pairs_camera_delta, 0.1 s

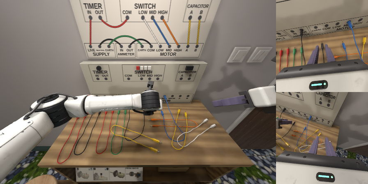R 343 46 384, -11 26 96, 98 -10 14, 27. L 41 96 555, 0 26 97, 100 1 0, 27. Base. Head 1 35. Camera 1324, 0 -82 -57

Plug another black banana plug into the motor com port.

L: position x=-1 y=+13 z=+30 rotation rx=+0.0 ry=+0.8 rz=+0.6 | base forward=+0 left=+0 turn_left=+0.0
